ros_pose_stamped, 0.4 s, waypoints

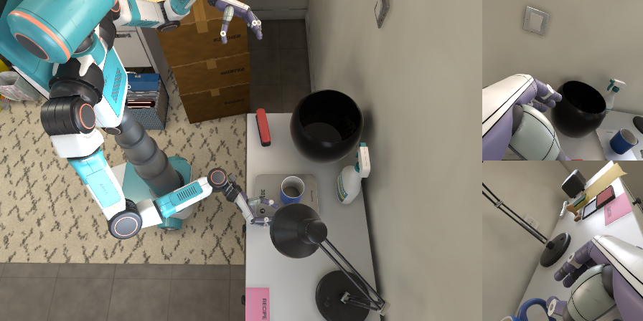R 563 -338 87, 99 2 -14, 0 -99 -13, 23, tips 15 29 122, 21 66 123, 4 66 123, -13 66 119, -28 68 108. L 462 158 359, 13 -83 -55, -98 -19 4, 93, tips 15 10 122, 21 -103 119, 4 -105 123, -13 -106 119, -28 -101 98. Camera 507 -636 1168, -5 41 -91, 100 1 -5
right_pose: {position: {x: 0.5634, y: -0.3379, z: 0.0869}, orientation: {x: -0.755, y: 0.041, z: -0.653, w: 0.048}}
right_gripper: {position: 0.0225}
right_thumb: {thumb_x: 0.0152, thumb_y: 0.0287, thumb_z: 0.1218}
right_index: {index_x: 0.0214, index_y: 0.0661, index_z: 0.1228}
right_middle: {middle_x: 0.0043, middle_y: 0.0663, middle_z: 0.1226}
right_ring: {ring_x: -0.0127, ring_y: 0.0664, ring_z: 0.1192}
right_little: {little_x: -0.0277, little_y: 0.0680, little_z: 0.1080}
left_pose: {position: {x: 0.4616, y: 0.1580, z: 0.3593}, orientation: {x: 0.684, y: -0.553, z: 0.353, w: 0.318}}
left_gripper: {position: 0.0931}
left_thumb: {thumb_x: 0.0150, thumb_y: 0.0097, thumb_z: 0.1220}
left_index: {index_x: 0.0213, index_y: -0.1034, index_z: 0.1191}
left_middle: {middle_x: 0.0040, middle_y: -0.1049, middle_z: 0.1229}
left_ring: {ring_x: -0.0126, ring_y: -0.1056, ring_z: 0.1194}
left_little: {little_x: -0.0284, little_y: -0.1015, little_z: 0.0984}

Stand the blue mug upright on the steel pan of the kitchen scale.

right_pose: {position: {x: 0.5096, y: -0.3382, z: 0.1272}, orientation: {x: -0.753, y: 0.040, z: -0.655, w: 0.046}}
right_gripper: {position: 0.0232}
right_thumb: {thumb_x: 0.0158, thumb_y: 0.0282, thumb_z: 0.1214}
right_index: {index_x: 0.0214, index_y: 0.0665, index_z: 0.1230}
right_middle: {middle_x: 0.0049, middle_y: 0.0666, middle_z: 0.1223}
right_ring: {ring_x: -0.0126, ring_y: 0.0656, ring_z: 0.1187}
right_little: {little_x: -0.0283, little_y: 0.0683, little_z: 0.1079}
left_pose: {position: {x: 0.4613, y: 0.1574, z: 0.3600}, orientation: {x: 0.684, y: -0.553, z: 0.354, w: 0.317}}
